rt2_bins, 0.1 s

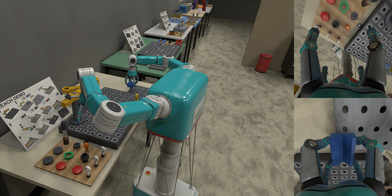R 545 -332 52, 0 0 -100, -82 57 0, 70, tips 0 -42 123, 41 0 123, 0 41 123, -42 0 123. L 332 418 241, 1 0 -100, 100 0 1, 126, tips 0 73 123, 73 0 123, 0 -73 123, -73 0 123. Base. Camera -312 1070 868, 39 -77 -50, -87 -48 7

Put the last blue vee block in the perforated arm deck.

0 128 142 133 128 128 128 143 128 128 128 128 128 128 128 128 128 128 128 128 128 128 128 128 128 128 0 128 128 128 128 128 128 128 128 128 128 128 128 128 128 128
